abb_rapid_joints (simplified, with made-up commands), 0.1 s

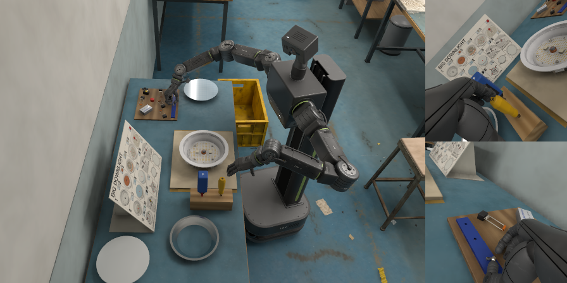R joints 65 64 -88 63 140 -43 -44, 562 -391 3, -7 40 -91, 94 33 7, 5, tips 14 27 90, 15 53 91, 5 36 62, -8 33 55, -18 33 49. L joints 128 94 -114 126 91 -67 9, 418 331 224, 0 0 -100, -91 42 0, 81, tips 13 10 103, 18 -89 104, 3 -90 105, -11 -90 102, -24 -88 86. Torso joints 688. Base. Camera 847 1167 1410, -22 -64 -74, -96 28 5
T_ROB_R: MoveAbsJ [64.8,63.5,-87.6,62.9,139.7,-42.8,-43.6], v10, fine, tool0;
T_ROB_R: g_MoveTo 5.3;
T_ROB_R: Set_thumb [14.4,26.6,90.3];
T_ROB_R: Set_index [14.8,52.6,91.1];
T_ROB_R: Set_middle [4.7,36.3,61.9];
T_ROB_R: Set_ring [-8.3,33.4,54.9];
T_ROB_R: Set_little [-18.2,32.8,49.5];
T_ROB_L: MoveAbsJ [128.3,93.6,-113.6,126.3,91.2,-66.6,9.4], v10, fine, tool0;
T_ROB_L: g_MoveTo 80.6;
T_ROB_L: Set_thumb [12.6,10.4,103.3];
T_ROB_L: Set_index [17.7,-89.1,104.2];
T_ROB_L: Set_middle [3.3,-89.6,105.2];
T_ROB_L: Set_ring [-10.5,-90.1,102.1];
T_ROB_L: Set_little [-23.7,-87.9,85.7];
Set_torso [688.4];
Set_base [0.0,0.0,0.0];

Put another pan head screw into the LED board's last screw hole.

T_ROB_R: MoveAbsJ [64.4,62.9,-87.3,62.0,139.9,-43.5,-44.5], v40, fine, tool0;
T_ROB_R: g_MoveTo 5.7;
T_ROB_R: Set_thumb [14.3,26.8,90.0];
T_ROB_R: Set_index [14.8,51.5,91.6];
T_ROB_R: Set_middle [5.3,36.3,62.2];
T_ROB_R: Set_ring [-8.3,33.9,55.3];
T_ROB_R: Set_little [-17.2,32.7,49.8];
Set_base [-0.1,0.0,0.0];
